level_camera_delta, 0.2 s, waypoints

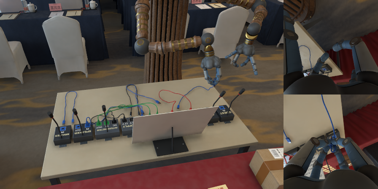R 476 786 1195, 25 93 -29, 54 -38 -76, 6, tips 0 -12 178, 14 1 178, 0 14 178, -14 1 178. L 727 793 1416, -10 99 -5, 90 11 42, 25, tips 0 22 163, 140 0 163, 0 -22 163, -146 0 158. Base. Camera 965, 0 60 80, 100 0 0

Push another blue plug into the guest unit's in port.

R516512480502515510494t500527480i461499469m500461469r539499470 L542505502502515493499t500501500i506500494m500500500r500500499 B500500500
